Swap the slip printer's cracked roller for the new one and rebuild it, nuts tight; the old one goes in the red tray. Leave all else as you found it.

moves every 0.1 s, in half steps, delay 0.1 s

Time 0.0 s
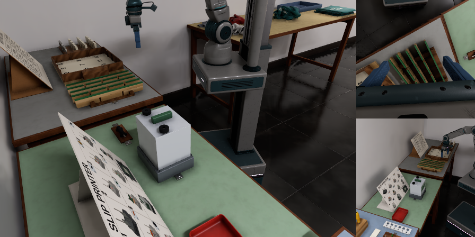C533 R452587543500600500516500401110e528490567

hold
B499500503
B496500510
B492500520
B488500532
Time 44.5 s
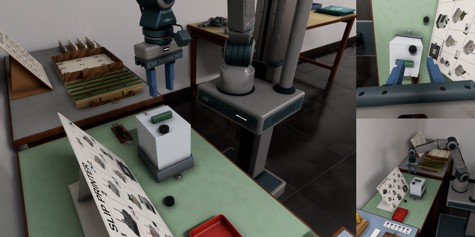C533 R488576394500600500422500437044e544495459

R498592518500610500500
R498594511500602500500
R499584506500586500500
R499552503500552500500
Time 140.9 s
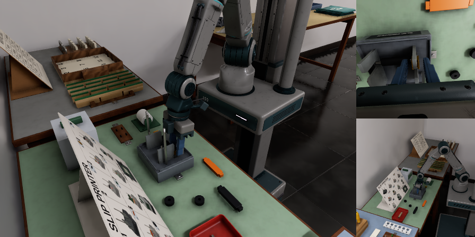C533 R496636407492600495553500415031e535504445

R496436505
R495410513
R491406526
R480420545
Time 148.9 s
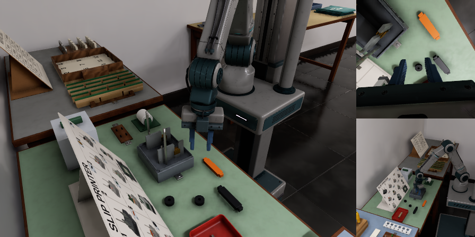C533 R516622390498600497600502497037e542499450

R562562431502444499500
R562564431504446499500
R557564435504448499500
R548560446502456499500
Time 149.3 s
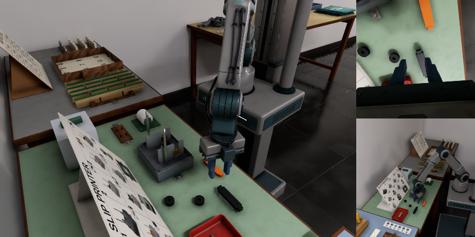C533 R528635376500600500594501535037e542509435

R535550459500468500500
R518530480500484500500
R507510493
R500500500
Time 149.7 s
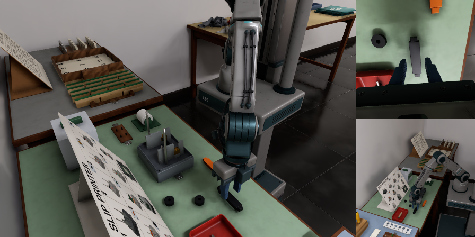C533 R535644369500600501585500552037e543518426

hold
hold
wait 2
R498498501
hold
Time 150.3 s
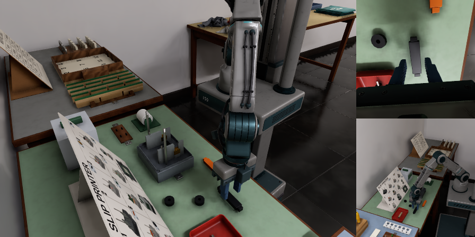C533 R535644369500600500585500552037e543518426

hold
hold
R500514500
R501528502
R501536502
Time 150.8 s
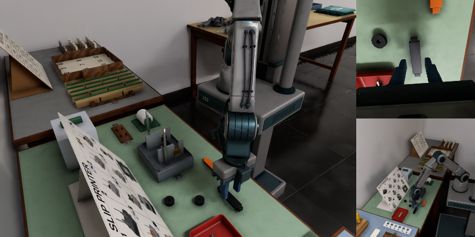C533 R535644369500600500585500552037e543518426

R500532500
R500520500
hold
hold
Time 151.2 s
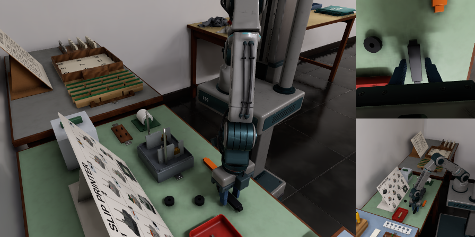C533 R535651369500600500585500552037e542522422

R500500500500500500463
hold
hold
hold
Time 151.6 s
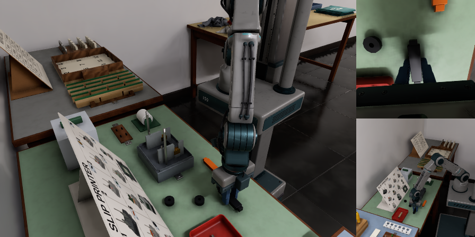C533 R535651369500600500585500552021e542522422

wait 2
R496476505
R491452511
R472430531
R455426547503500501500
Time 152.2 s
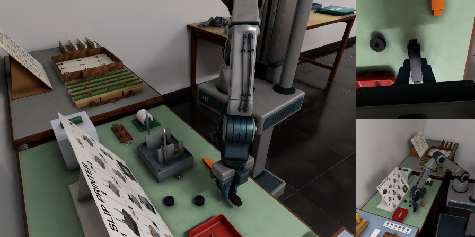C533 R534645371500600500585500552021e542519425

R442430564504500502500
R436438570504498502500
R432448575504498502500
R429452574507500503500
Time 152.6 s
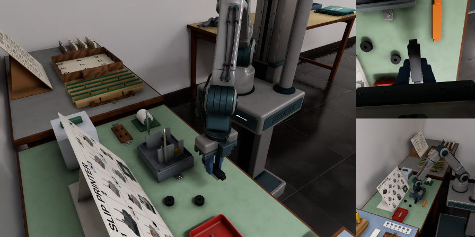C533 R522631383499600502585500553021e539508438

R429456577
R429458577505500504500
R427464581505500504500
R425468579
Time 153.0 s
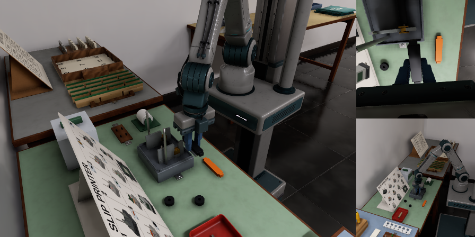C533 R507622398496600505585500553021e535501450

R425480579504500502500
R429494577506500501500
R447516557504500502500
R467532534504500502500e485510488
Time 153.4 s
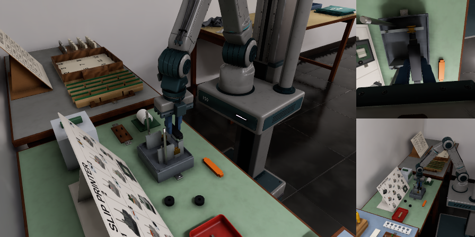C533 R493619414496600508585500553021e532498459

R487526516
hold
R498500501
hold
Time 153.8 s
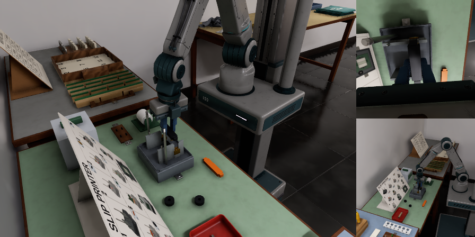C533 R490624417495599509585500553021e530499457

hold
hold
R502512499
R503524498
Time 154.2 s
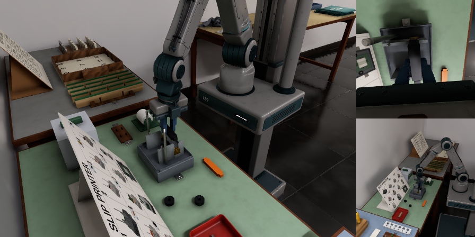C533 R490624417495599509585500553021e530499457

R504524495
R504514495497500499500
R504510495492500496500
R502512496487500492500
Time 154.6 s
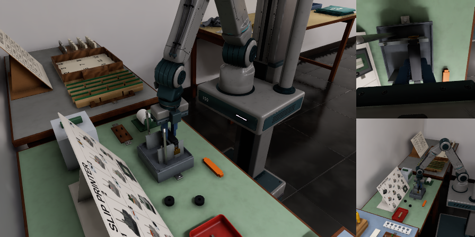C533 R490628416495600508585500553021e528501455

R501516497487500492500
R502520499489500495500
R500524500
R500524500
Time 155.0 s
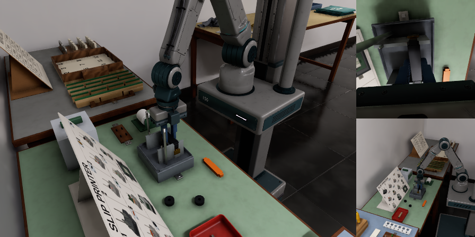C533 R490631416500600500585500553021e524502457

R500516500
hold
hold
R500506500499500498517
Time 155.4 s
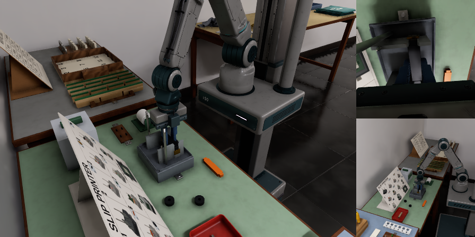C533 R490633416500600500585500553021e523503456

hold
R500506500500500500500
hold
hold
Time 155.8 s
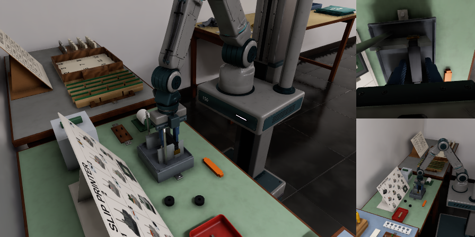C533 R490634416500600500585500553038e522503456

hold
R502466499
R509432496
R529414490
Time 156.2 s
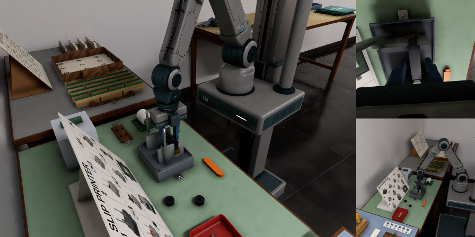C533 R491630416500600500585500553038e523502457

R554428483
R578472472
R594516468
R597552466
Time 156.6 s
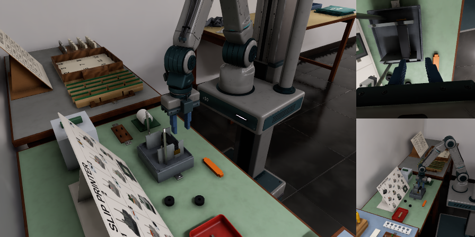C533 R503620412500600500585500553038e533496463

R594568468
R586580471
R574586474
R553586481499502498500
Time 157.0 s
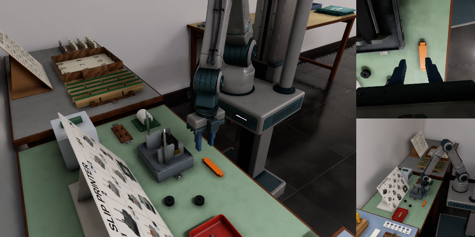C533 R521634406500600500585500553038e537499452

R531576489
R514548495
hold
hold
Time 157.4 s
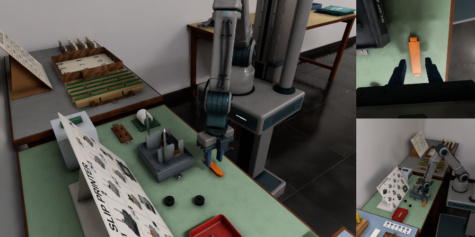C533 R527647404500600500585500552038e536507439

hold
hold
R500522500
R498542501
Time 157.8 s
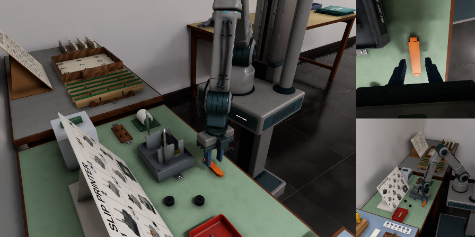C533 R527647404500600500585500552038e536508439

R498538501
hold
hold
R500500500500500500462
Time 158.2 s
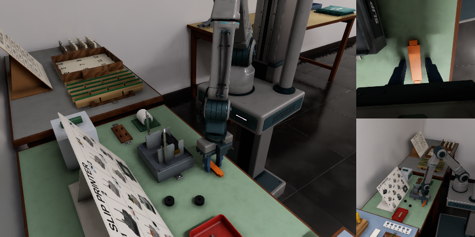C533 R527653404500600500585500552038e535512435

hold
R500500500
hold
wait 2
R498472501501500502500
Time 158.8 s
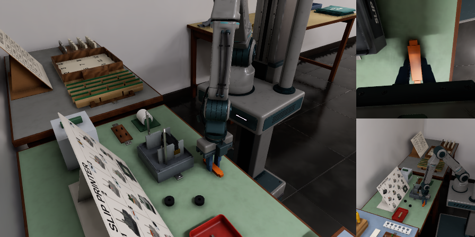C533 R527653404500600500585500552021e535512435

R496442501
R487410506504500502500e526446564
R475398512e526444574
R453396517505498504500e515448576
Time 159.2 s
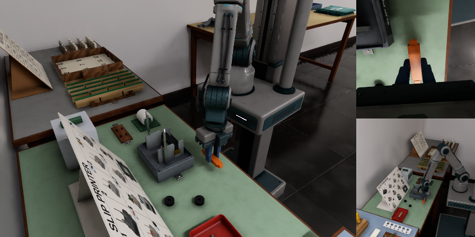C533 R525640404499600502585500552021e537505442

R435408525505498504500e503460568
R415432531507500503500e490478553
R401452535507500503500
R393472538507500503500
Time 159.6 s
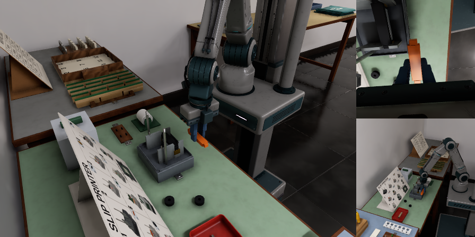C533 R511623410497600505585500553021e539497456

R393488538505500504500
R415512531505500504500
R443526519
R475524510
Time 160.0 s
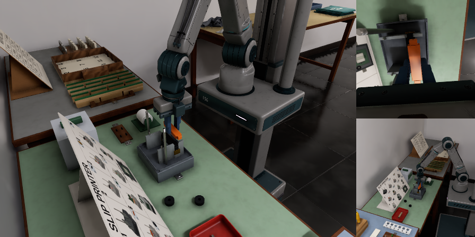C533 R492622416495600508585500553021e532498459

R492510503
hold
hold
hold
hold
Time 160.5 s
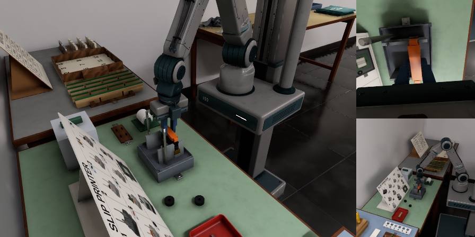C533 R490624417495599509585500553021e530499457

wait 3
R501508497
R501516497
R502516496
R504510495499500498500
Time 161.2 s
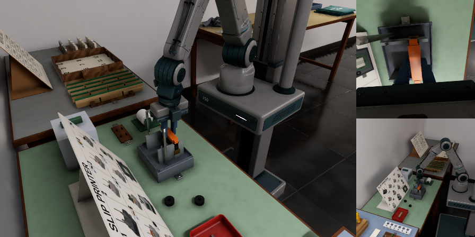C533 R490627416495599509585500553021e529500456

R502508496492500496500
R501512497486500493500
R501516497486500493500
R500516500491500494500
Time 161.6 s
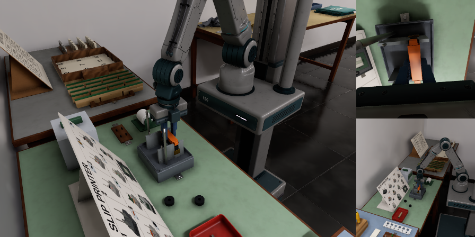C533 R490629416498600502585500553021e527501457

hold
hold
hold
R500500500500500500517
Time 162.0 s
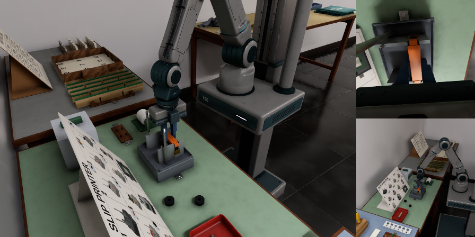C533 R490630416500600500585500553021e524501458

hold
hold
hold
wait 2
R502470506500504500500
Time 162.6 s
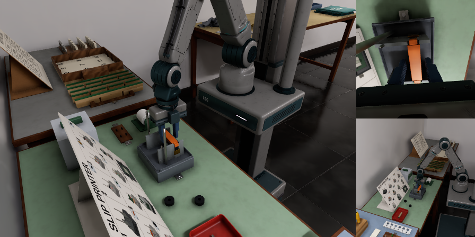C533 R490630416500600500585500553038e524501458

R501440516500510500508
R505428543500526500500
R508442572500542500509
R507472596500558500500
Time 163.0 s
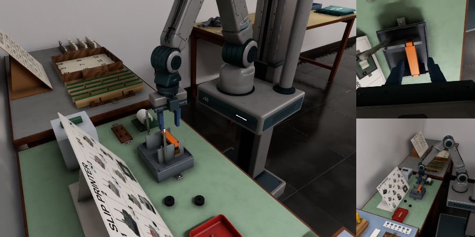C533 R491620422500600500591500542055e529496464

R506500609500566500509
R499520609501572497500
R488528604502572499509
R472530598500572500500
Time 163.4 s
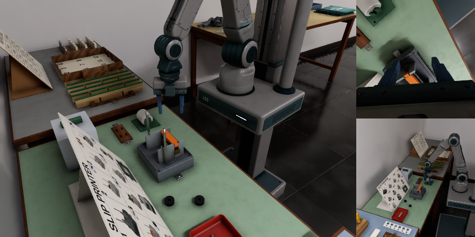C533 R491620443500600499600500497073e536492474

R458530591500570500509
R439528585500570500500
R428528580502570499508
R419530574502570499500
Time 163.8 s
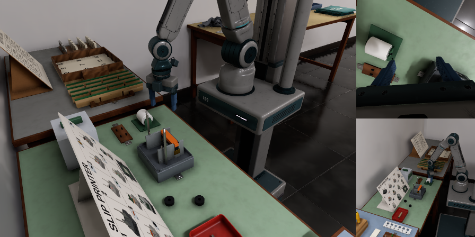C533 R482626461500600499586500449090e530493476

R418534568500566500504
R430538554501554502500
R449538539501538502500
R475524520501520502500
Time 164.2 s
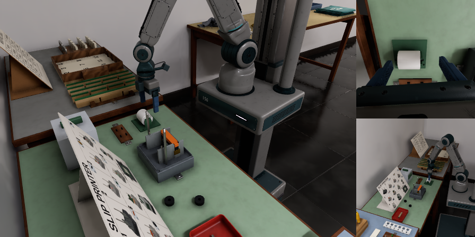C533 R467633473501600500557500418094e516499475

hold
R498500501
hold
hold
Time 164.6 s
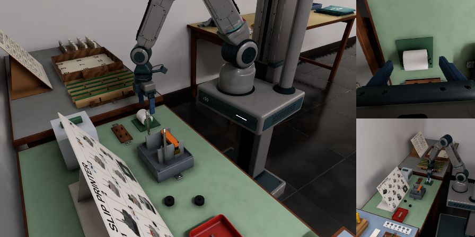C533 R464635475500600500553500415094e512502475

hold
R503530501
R501560502
R500580500
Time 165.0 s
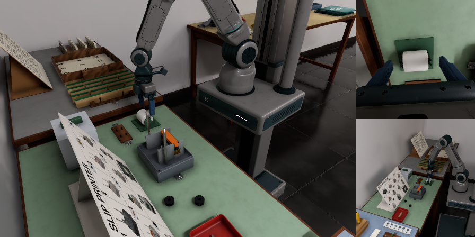C533 R465639475500600500553500415094e510502475

R500572500
R500546500
R500518500
hold
